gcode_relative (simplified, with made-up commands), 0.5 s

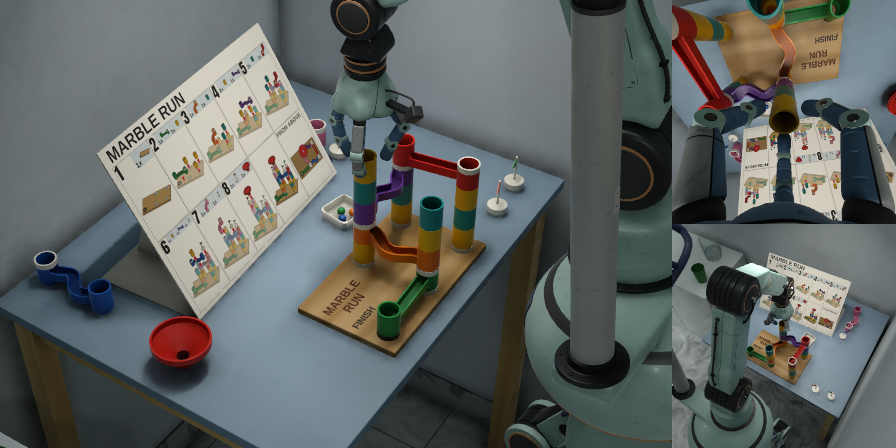R 354 57 220, -1 0 -100, 57 82 -1, 46, tips 0 -32 146, 27 16 146, -27 16 146. Base. Camera -413 1120 1202, 47 -60 -65, -80 -61 -1

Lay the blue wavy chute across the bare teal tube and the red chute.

G91 G1 X26.1 Y51.0 Z62.8 A0.0 B0.0 C0.0 S49.4
